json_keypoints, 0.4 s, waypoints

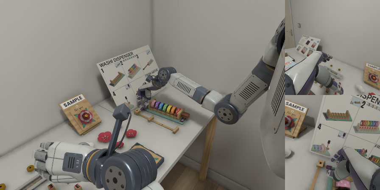R 610 -381 44, 11 29 -95, 93 -37 0, 16, tips 15 25 124, 15 69 126, 6 43 75, -10 40 66, -21 39 59. L 540 170 254, 61 -50 -61, -77 -57 -30, 96, tips 15 12 123, 21 -106 124, 4 -106 125, -13 -107 122, -28 -104 102. Base. Camera 221 396 597, 39 -78 -50, -90 -43 -3
{"right": {"points": [595.9, -416.1, 158.4, 592.9, -374.6, 44.4, 626.5, -388.1, 44.3], "thumb": [15.2, 24.8, 124.1], "index": [15.4, 69.1, 125.6], "middle": [6.1, 43.1, 74.5], "ring": [-9.7, 40.3, 66.3], "little": [-21.4, 39.3, 59.4]}, "left": {"points": [466.2, 230.6, 327.1, 495.1, 137.6, 236.2, 584.1, 203.2, 271.4], "thumb": [15.1, 12.0, 123.1], "index": [21.1, -105.6, 124.2], "middle": [4.0, -106.2, 125.3], "ring": [-12.6, -106.9, 121.5], "little": [-28.2, -104.4, 102.2]}, "base": [0.0, 0.0, 0.000]}

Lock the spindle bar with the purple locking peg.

{"right": {"points": [594.8, -415.6, 138.2, 595.7, -376.6, 23.8, 621.9, -387.4, 23.9], "thumb": [15.2, 30.9, 124.1], "index": [15.4, 61.2, 125.2], "middle": [6.0, 43.1, 74.0], "ring": [-9.7, 40.4, 65.9], "little": [-21.0, 39.5, 58.6]}, "left": {"points": [466.1, 230.7, 327.3, 495.0, 137.7, 236.4, 584.0, 203.2, 271.6]}}
